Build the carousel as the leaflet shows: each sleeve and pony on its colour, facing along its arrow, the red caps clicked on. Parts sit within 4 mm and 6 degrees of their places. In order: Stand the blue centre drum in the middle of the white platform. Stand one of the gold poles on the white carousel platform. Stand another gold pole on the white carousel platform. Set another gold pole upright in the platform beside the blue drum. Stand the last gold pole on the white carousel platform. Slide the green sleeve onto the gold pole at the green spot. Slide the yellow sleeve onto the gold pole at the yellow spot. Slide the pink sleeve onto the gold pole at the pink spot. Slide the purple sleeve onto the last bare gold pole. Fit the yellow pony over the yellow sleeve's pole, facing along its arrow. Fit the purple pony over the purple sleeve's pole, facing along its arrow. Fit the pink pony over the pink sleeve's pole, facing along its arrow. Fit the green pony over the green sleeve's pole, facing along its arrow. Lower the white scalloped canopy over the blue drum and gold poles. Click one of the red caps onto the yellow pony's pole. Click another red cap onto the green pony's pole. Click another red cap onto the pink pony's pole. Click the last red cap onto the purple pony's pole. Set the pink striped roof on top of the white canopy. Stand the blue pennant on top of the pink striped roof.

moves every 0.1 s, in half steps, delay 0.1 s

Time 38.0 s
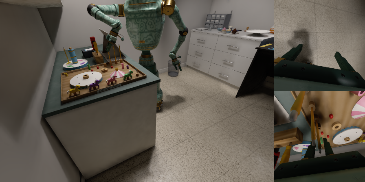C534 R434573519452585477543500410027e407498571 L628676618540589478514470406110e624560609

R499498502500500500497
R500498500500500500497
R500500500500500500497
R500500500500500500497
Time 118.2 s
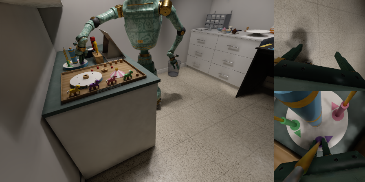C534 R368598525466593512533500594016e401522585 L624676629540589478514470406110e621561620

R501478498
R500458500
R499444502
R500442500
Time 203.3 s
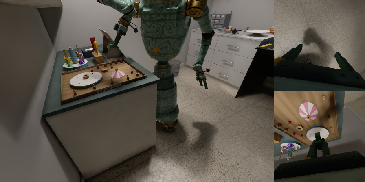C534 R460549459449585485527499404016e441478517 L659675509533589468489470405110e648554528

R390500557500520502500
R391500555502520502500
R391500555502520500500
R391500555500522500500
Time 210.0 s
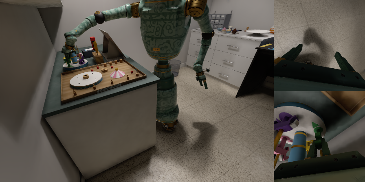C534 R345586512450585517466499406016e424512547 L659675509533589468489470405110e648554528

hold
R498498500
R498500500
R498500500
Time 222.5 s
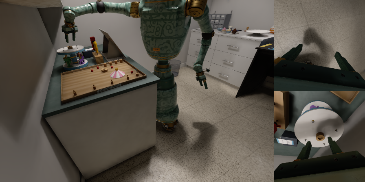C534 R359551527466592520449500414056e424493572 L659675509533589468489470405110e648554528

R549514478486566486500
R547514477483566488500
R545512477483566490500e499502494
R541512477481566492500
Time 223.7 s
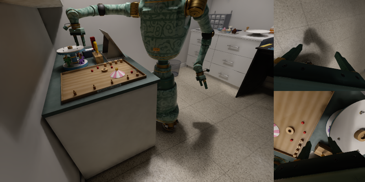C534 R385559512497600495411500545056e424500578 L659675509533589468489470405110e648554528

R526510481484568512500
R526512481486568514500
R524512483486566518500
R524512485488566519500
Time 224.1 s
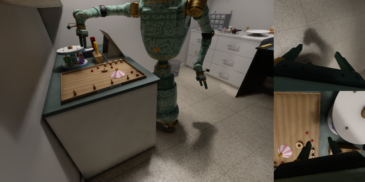C534 R390561509485598489437499578056e425502582 L659675509533589468489470405110e648554528

R524512487492566519500
R524514487494568519500e493498475
R524518489497568522500e489496456
R523520491499568522500e488498448
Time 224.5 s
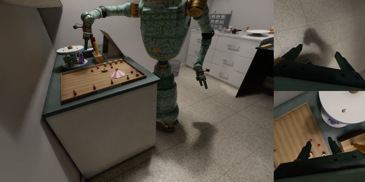C534 R395564506467594493480500598056e425503581 L659675509533589468489470405110e648554528

R523522493502568520500e488502434
R523524495504566521500
R523528497508566521500
R525530497510566519500e497498405
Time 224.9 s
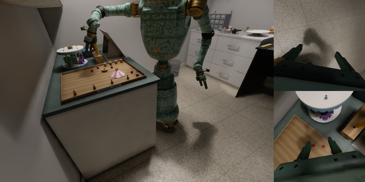C534 R400568504455588513527500596056e423503568 L659675509533589468489470405110e647554528

R525534497512566518500e504494400
R522536499512566518500e510502398
R522540501514566516500e515520407
R522546503517566512500e520536414
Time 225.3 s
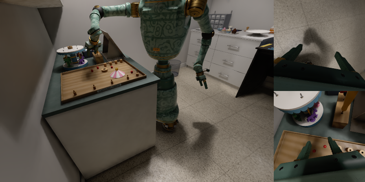C534 R404576504456580541569500572056e423503548 L659675509533589468489470405110e648554528

R520554504517564510500
R516556504517560508500
R514552504513548506500
R510542503510534503500
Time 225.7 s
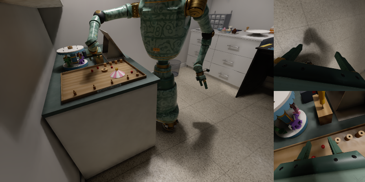C534 R408586505476570567594500534056e428513531 L659675509533589468489470405110e648554528

R504524502504518502500
hold
R500500500500500500500
hold
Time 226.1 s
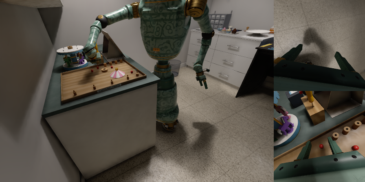C534 R410592505487567573598500518056e432519526 L659675509533589468489470405110e648554528

hold
R498514500500498500484
R496528502
R498540502
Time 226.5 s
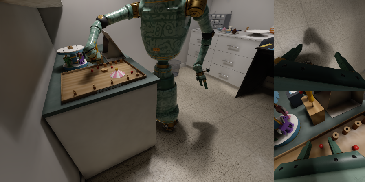C534 R409593505487567573598500518042e432519525 L659675509533589468489470405110e648554528

R500542500
R502538500498500500500
R500530500
R500518502
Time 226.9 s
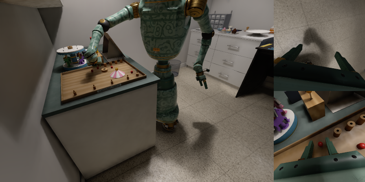C534 R409602505487567573598500518040e436527523 L659675509533589468489470405110e648554528

hold
hold
hold
hold
hold
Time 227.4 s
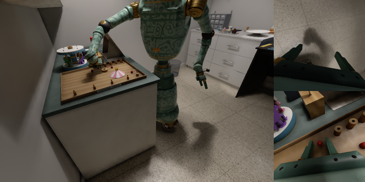C534 R409604505487567573598500518040e436528523 L659675509533589468489470405110e648554528

R498498498
hold
hold
hold
R500500500500500500460
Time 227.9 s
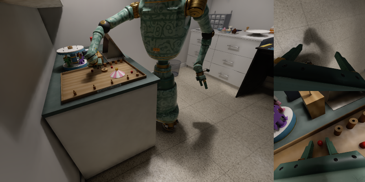C534 R409604505487567573598500518040e436528523 L659675509533589468489470405110e648554528

hold
hold
hold
R500486500
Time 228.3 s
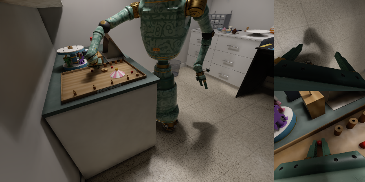C534 R409604505487567573598500518016e436528522 L659675509533589468489470405110e648554528

R500464500500498500500
R498434500500494500500
R498406500500488500500
R498386500500482498500
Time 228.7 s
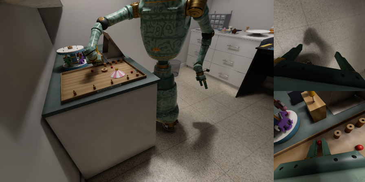C534 R409592504483567572597500523016e431518526 L659675509533589468489470405110e648554528

R496378500502476498500
R485378504502472500500
R471382511502470500500
R447396522502468498500
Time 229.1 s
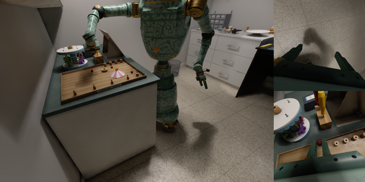C534 R405567505469568567591501542016e427498534 L659675509533589468489470405110e648554528

R423416533502464498500
R404442543502462500500
R392468547502462502500
R387486549500460502500
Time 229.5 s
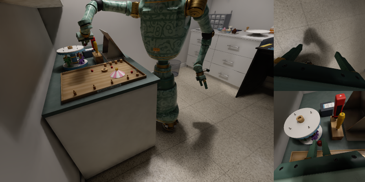C534 R387554513453567557577499564016e425489548 L659675509533589468489470405110e648554528

R383496548500460500500
R385498549500462500500
R385500551500462502500
R385500551500464502500
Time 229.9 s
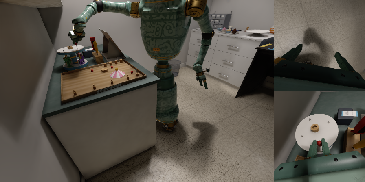C534 R363553523440567543557499582016e423493563 L659675509533589468489470405110e648554528

R385500553500466502500
R389498549500472502500
R393498550500476502500
R406498543500480502500
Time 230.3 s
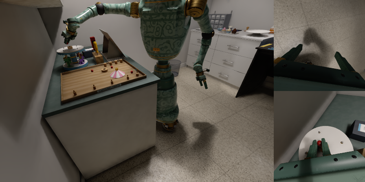C534 R343553532433567531541499591016e423497570 L659675509533589468489470405110e648554528

R429498534498486502500
R457498521
R481498508500498502500
hold
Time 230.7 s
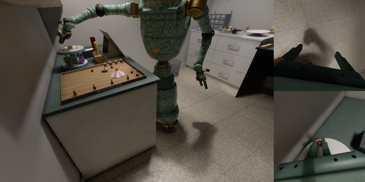C534 R330553538430567525534500594016e423500569 L659675509533589468489470405110e648554528

hold
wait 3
R502500502
hold
hold
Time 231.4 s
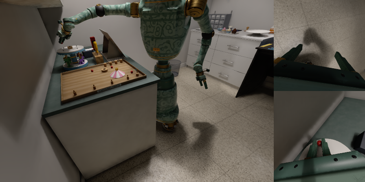C534 R330553538430567525534500594016e423500569 L659675509533589468489470405110e648554528

hold
R500512500
R502524500500500502500
R502530500502498504500
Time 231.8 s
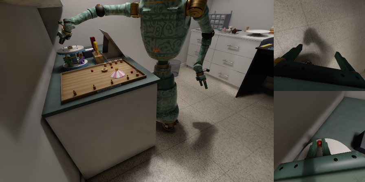C534 R330555538430567525534500594016e423500569 L659675509533589468489470405110e648554528

R502528500502498504500
R500522498
R500516498
R500510500
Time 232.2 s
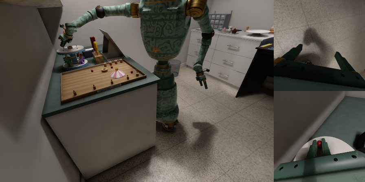C534 R330561538428565525533500594016e423503569 L659675509533589468489470405110e648554528

R502510502
hold
hold
hold
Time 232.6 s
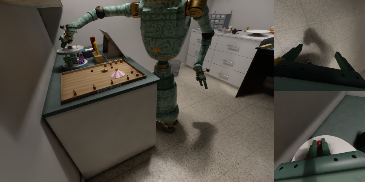C534 R330562538428565525533500594016e423504568 L659675509533589468489470405110e648554528

R500506500
R498512500
R496516502
R496516502
R498516502
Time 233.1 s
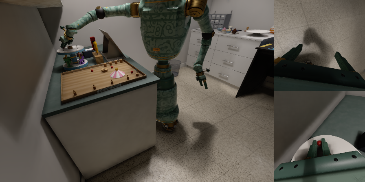C534 R330563538428564525533500594016e423505567 L659675509533589468489470405110e648554528

hold
R502508502
R504502500
hold
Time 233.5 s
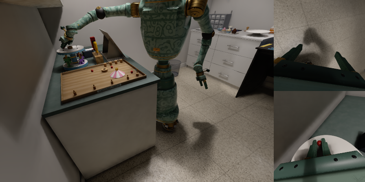C534 R330564538428564525533500594016e423505567 L659675509533589468489470405110e648554528

hold
hold
R500500500500500500518
R500496500
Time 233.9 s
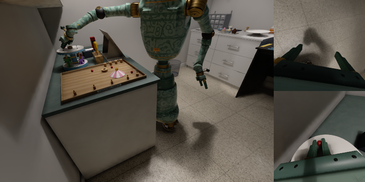C534 R330564538428565525533500594016e423504568 L659675509533589468489470405110e648554528

R500480500
R502460498e501478506
R504444497
R513442490500502500500
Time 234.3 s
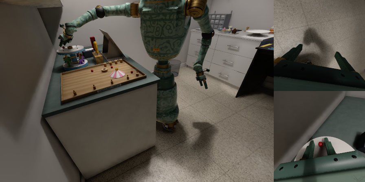C534 R330558538428565525533500594034e423502569 L659675509533589468489470405110e648554528

R542458471498508498500
R573478448498514496500
R590500434499520494500
R597514429497524492500
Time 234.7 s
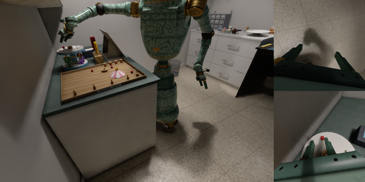C534 R343551529432567530541500591034e423496568 L659675509533589468489470405110e647554528

R597524431495528491500e497486439
R599528431495532491500e500488430
R601528434495532491500e503490426
R601530432495532491500
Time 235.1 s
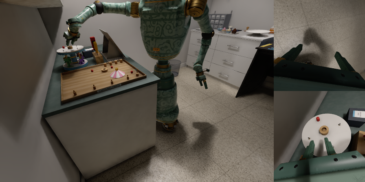C534 R363556515443572541559501581034e423494556 L659675509534589468489470405110e648554528

R601530432493534491500
R601532432493534491500
R599540431493534491500
R592552435493532491500
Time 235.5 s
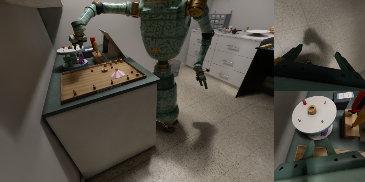C534 R381562503456576548574501567034e425495544 L659675509533589468489470405110e648554528

R583570444491530493500
R568586454493526495500
R548600468493522495500
R533602480494518497500
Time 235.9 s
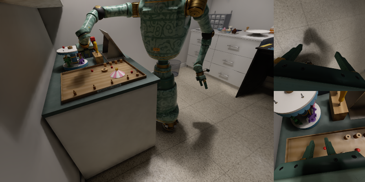C534 R397577492469580552586500551034e428504530 L659675509533589468489470405110e648554528

R517584492496514498500
R506560497496508500500
R502530500
R502510500498500500500
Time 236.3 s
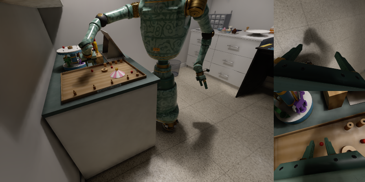C534 R401593490475582552590500543034e432516524 L659675509533589468489470405110e648554528

hold
hold
R500522500500500500506
R500546500
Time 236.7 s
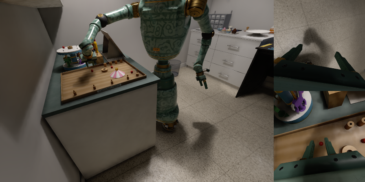C534 R401594490475582552590500543034e432517524 L659675509533589468489470405110e648554528

R502556500
R502548500
R500528502
hold
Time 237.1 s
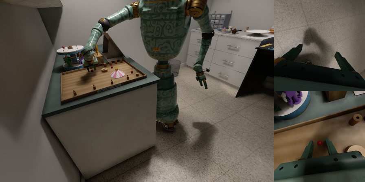C534 R401604490476582552590500543040e436524521 L659675509533589468489470405110e648554528

hold
hold
R500500500
R500500500500500500460
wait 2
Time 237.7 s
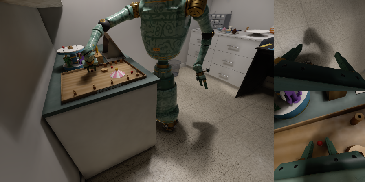C534 R401605490475582552590500543032e436525521 L659675509533589468489470405110e648554528

hold
R500496500
R500478500500498500500
R500454500500496500500
R500426500500490500500
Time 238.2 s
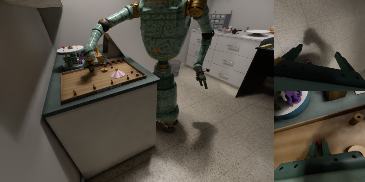C534 R401602490475582552590500544017e434522523 L659675509533589468489470405110e648554528

R498404500500486500500
R496390500500478498500
R492388501502474498500
R477388507502470500500
